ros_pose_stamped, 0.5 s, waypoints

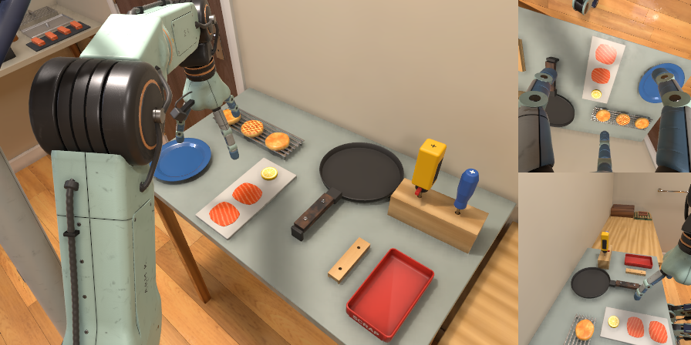R 305 395 250, 0 0 -100, 0 100 0, 142, tips 0 -82 147, 71 41 147, -71 41 147. Base. Camera 99 -241 768, 30 65 -70, 85 -52 -12
pose: {position: {x: 0.3050, y: 0.3951, z: 0.2496}, orientation: {x: 0.000, y: 1.000, z: 0.000, w: 0.000}}
gripper: {position: 0.1421}
thumb: {thumb_x: 0.0000, thumb_y: -0.0818, thumb_z: 0.1467}
index: {index_x: 0.0707, index_y: 0.0408, index_z: 0.1467}
middle: {middle_x: -0.0707, middle_y: 0.0408, middle_z: 0.1467}
base: {forward: 0.0000, left: 0.0000, turn_left: 0.000}

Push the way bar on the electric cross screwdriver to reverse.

pose: {position: {x: 0.3043, y: 0.3957, z: 0.2496}, orientation: {x: 0.000, y: 1.000, z: 0.000, w: 0.000}}
base: {forward: 0.0904, left: 0.0358, turn_left: 0.075}
